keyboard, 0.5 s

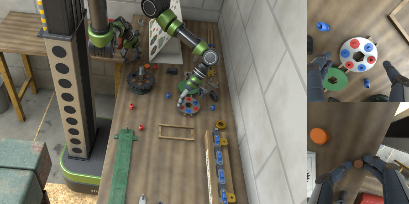R -42 1054 1327, 0 100 0, -94 0 -35, 27, tips 0 -22 146, 12 22 147, -12 22 147. L 259 1017 1000, 0 100 0, -82 0 -58, 122, tips 0 70 145, 12 -69 146, -12 -69 147. Base. Camera 1894, 6 72 69, 100 -8 0

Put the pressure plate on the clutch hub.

R> x27 thumb 0 9 0 index 0 -11 0 middle 0 -8 0
